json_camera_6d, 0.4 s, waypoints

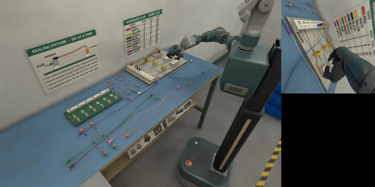R 253 -266 1330, 19 46 87, -89 -29 35, 9, tips 17 30 106, 18 64 108, 6 43 74, -10 40 66, -22 39 60. Base. Camera 1608, -1 -76 -65
{"arm": {"position": [0.253, -0.266, 1.330], "rotation": [-0.415, 0.840, -0.351, -0.889, -0.293, 0.351], "gripper": 0.009, "thumb": [0.017, 0.030, 0.106], "index": [0.018, 0.064, 0.108], "middle": [0.006, 0.043, 0.074], "ring": [-0.010, 0.040, 0.066], "little": [-0.022, 0.039, 0.060]}, "base": [0.000, 0.000, 0.000]}

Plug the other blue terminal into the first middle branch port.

{"arm": {"position": [0.255, -0.266, 1.330], "rotation": [-0.416, 0.839, -0.351, -0.889, -0.294, 0.350], "gripper": 0.009, "thumb": [0.018, 0.030, 0.106], "index": [0.018, 0.064, 0.108], "middle": [0.006, 0.044, 0.073], "ring": [-0.010, 0.040, 0.066], "little": [-0.021, 0.039, 0.060]}, "base": [-0.055, -0.014, -0.130]}
